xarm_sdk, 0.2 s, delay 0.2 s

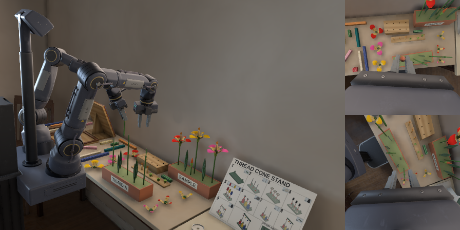R 423 -278 382, 6 17 -98, 94 -34 0, 32. L 429 -107 367, 40 -7 -91, -18 -98 0, 14. Base. Camera -552 -1445 925, 68 67 -30, 72 -69 8
right.set_servo_cartesian([423.4, -278.1, 382.0, -179.8, -10.3, 69.9])
right.set_gripper_position(245)
left.set_servo_cartesian([429.3, -107.0, 366.8, -179.7, -24.0, -10.3])
left.set_gripper_position(111)
base.move(0.0, 0.0, 0.0)

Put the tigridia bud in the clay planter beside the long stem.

right.set_servo_cartesian([423.9, -278.3, 382.2, -179.8, -10.3, 69.9])
left.set_servo_cartesian([361.1, -161.3, 323.3, -179.8, -23.2, -10.2])
left.set_gripper_position(75)
base.move(0.1, -0.1, 0.0)
